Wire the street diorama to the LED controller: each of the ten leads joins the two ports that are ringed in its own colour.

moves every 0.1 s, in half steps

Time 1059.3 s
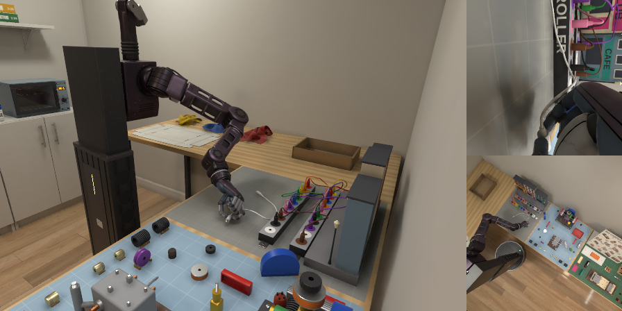C521 R501620435478572434595500469002t514530590i515550592m505537553r492533549l482534544e504567530

hold
Rl500501500
hold
R498498502r499501499
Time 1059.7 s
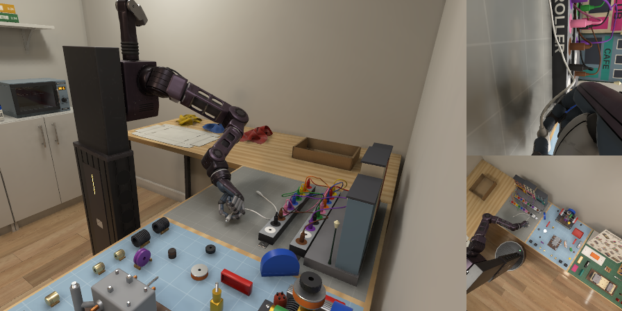C521 R501620435478572434595500469002t515530590i515550592m505538553r492534548l482535544e504567530

R500496502t501505498i501494497
R502486500504504498500t501506497i501493497l500500499
R506470498508508498500r500501499
R514444496512512496500e531426481
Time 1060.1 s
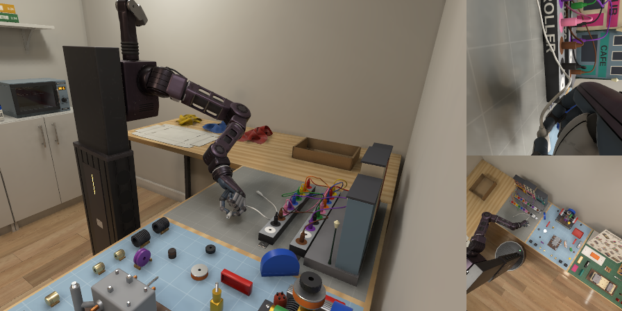C521 R502616435476575438594501465002t515529590i515550592m505538553r491535547l482535543e506563529

R520422493516518493500t500507497e535400473
R520412493518520491500e529394475
R516416493518520491500e519402477
R512434494512516492500e510424486
